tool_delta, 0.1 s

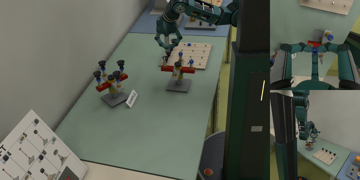R 71 698 1244, 0 100 1, 77 0 -63, 15, tips 0 -16 136, 14 8 136, -13 8 136. Base. Camera 877, -7 59 81, 99 12 0

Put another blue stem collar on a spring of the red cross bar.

R471500498500499491485t500502499i496496498m504496497 B500500500
